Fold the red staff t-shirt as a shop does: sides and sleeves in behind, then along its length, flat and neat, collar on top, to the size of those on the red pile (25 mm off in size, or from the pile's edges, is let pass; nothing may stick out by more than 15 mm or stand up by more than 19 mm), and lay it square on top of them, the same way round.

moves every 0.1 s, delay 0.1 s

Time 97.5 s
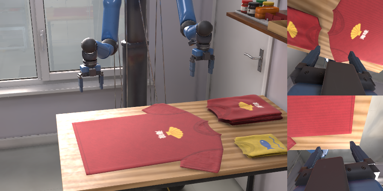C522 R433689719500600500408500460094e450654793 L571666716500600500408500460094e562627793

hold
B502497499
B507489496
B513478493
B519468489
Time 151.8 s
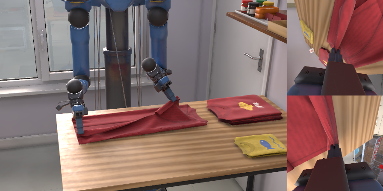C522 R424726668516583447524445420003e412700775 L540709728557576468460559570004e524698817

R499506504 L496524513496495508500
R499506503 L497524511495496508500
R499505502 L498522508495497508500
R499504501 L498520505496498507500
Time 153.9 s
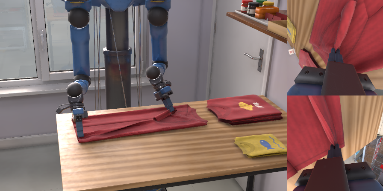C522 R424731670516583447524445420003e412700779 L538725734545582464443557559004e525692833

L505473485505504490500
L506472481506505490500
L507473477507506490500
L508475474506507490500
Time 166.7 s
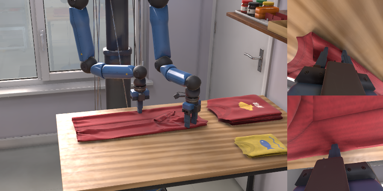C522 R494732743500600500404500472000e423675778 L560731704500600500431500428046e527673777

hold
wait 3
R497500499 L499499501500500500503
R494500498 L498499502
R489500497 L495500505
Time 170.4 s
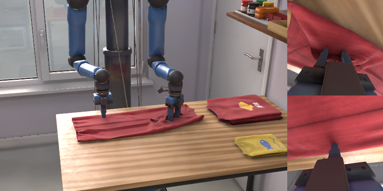C522 R445732729500600500404500472000e403675796 L540731722500600500431500428045e518676799

R489500497 L504497496
R485500495 L505496496
R481499494 L505494496
R480499494 L503491497500502500500
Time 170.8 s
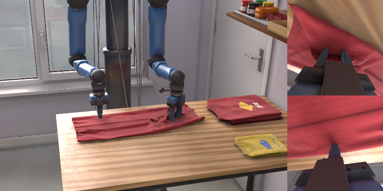C522 R440732727500600501404500472000e404674798 L542730720500600500431500428045e518676797

R480500494 L501489499500504500500
R480500494 L500486500500505500500
R481500494499499500500 L500483500501506500500
R482500494 L500483500500507500500
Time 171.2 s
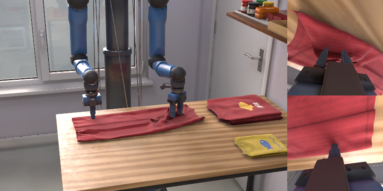C522 R431732724500600500404500472000e406674800 L542724720500600500427500432045e518676796

R482500494 L500484500500507500500
R483500494 L500487500500507500500
R483500495 L500490500500508500500
R484499495 L500494500500510499500
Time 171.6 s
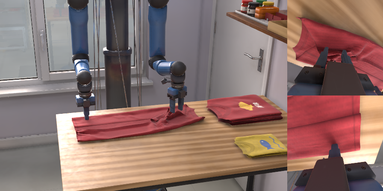C522 R423732722501600500404500471000e408674801 L542718720500600500419500441045e519676794

R484499495 L500495500500512499500
R485500495 L499496501500513500500
R485500495 L499496501500513500500
R485500496 L499496502500512499500
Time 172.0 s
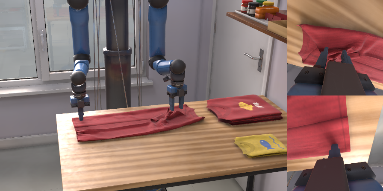C522 R417732720500600500404500471000e410674800 L542716720501600500411500454045e519676794

R486500496 L498496502500513499500
R487500496 L498497502499513499500
R487500496 L498497502499513499503
R487499496 L497497502500513500500
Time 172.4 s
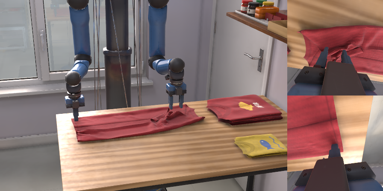C522 R410732718500600500404500471000e412675798 L541714721502600498403502475045e519676796

R487498496 L497497502500513500500
R487494496 L497497503500512499500
R488490496 L497497503500512499500
R493487498 L496497504500513500500
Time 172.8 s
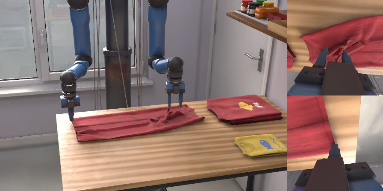C522 R404730716500600500404500471000e413675796 L540713722503600498400502494048e518676797

R498486499 L496497504499513500500
R500484499 L496498504499513499500
R502483499 L495498504500513499500
R503482499 L495498504500513500500
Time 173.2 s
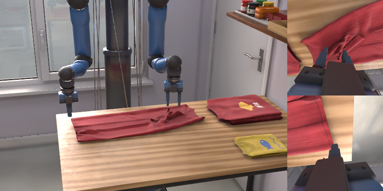C522 R403724716500600500404500471000e413675795 L538712724503600497401503515048e517676800

R504482500 L495498504500513500500
R504485500 L495499505500512499500
R504488500 L495499505500512499500
R503491500 L494498505499513500500
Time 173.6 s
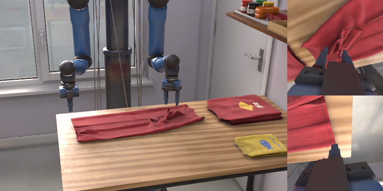C522 R405717716500600500404500472000e412675793 L536711725503600496405504532048e517676802

R502494500 L494498505499513500500
L494499506500513499500
L494499506500513499503
L493500505500512500500
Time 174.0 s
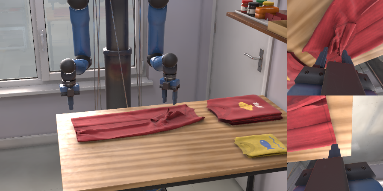C522 R406715715500600500404500472000e412675793 L533711728503600495415505552048e516675806

L493500505500512500500
L495499505499510499500
L496499504499508499500
L497500503500505500500
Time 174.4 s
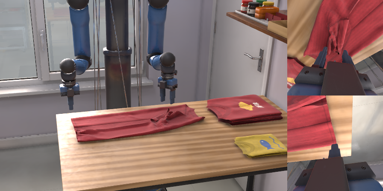C522 R406715715500600500404500472000e412675793 L531711730503600493425506565051e516675809

L498500502500503500500
hold
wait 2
L500501501
L500503503501499501497
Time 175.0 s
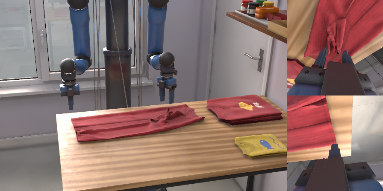C522 R406715715500600500404500472000e412675793 L530711731503600493427507569051e516675810

L499505507501498501500
L499507510501497501500
L498509512502496501496
L498510513502496501496
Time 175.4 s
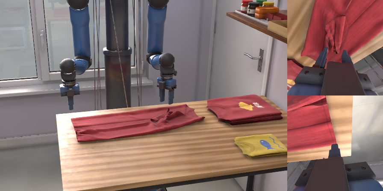C522 R406715715500600500404500472000e412675793 L530713733502600495426505567048e515674813

L498511512502496501500
L499512510502495501500
L499512507502495501500
L499512505502496501500
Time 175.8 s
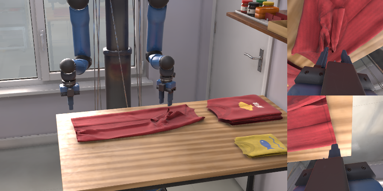C522 R406715716500600500404500472000e412675793 L529717738500600498422502562044e514673817

L499512503502498500500
L500512501501499500500
L500512500
L500511500
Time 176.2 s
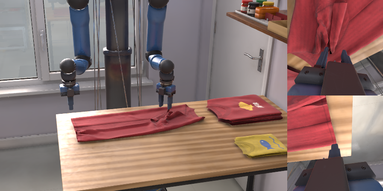C522 R406715715500600500404500472000e412675793 L529723740500600500419500558044e514673818

L500510500
L500508500
L500506500
L500504500
